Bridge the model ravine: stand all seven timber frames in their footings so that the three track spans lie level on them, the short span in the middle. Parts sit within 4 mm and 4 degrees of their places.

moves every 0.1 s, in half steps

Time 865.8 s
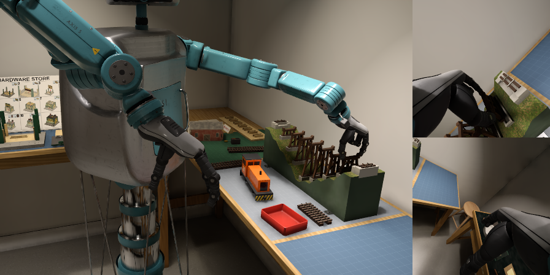C519 R490575398500600500593500463096t515488623i521606624m504606625e409484418 L617604526501600508405504468037t515488624i515418626m506454562e547549572

L500496502
L500496500
L500498498498500500500
L500498498494498501500
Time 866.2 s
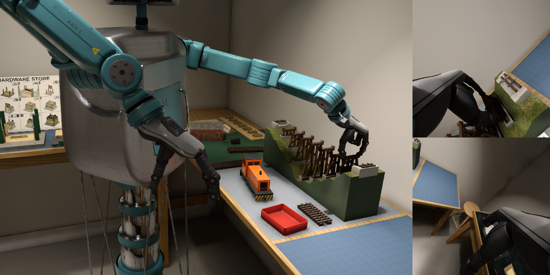C519 R490575398500600500593500463096t515488623i521606624m504606625e409484418 L617604526501600508405504468037t515488624i515418626m506454562e548549572

L498500500492498501500
L498500500492498501500
L498500500492496501500
hold
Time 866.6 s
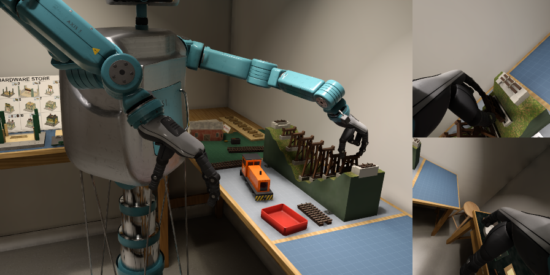C519 R490575398500600500593500463096t515488623i521606624m504606625e409484418 L616604526500600503406501466037t515488624i515418626m506454562e548549575

L498500500496498500500
hold
hold
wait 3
L502500500
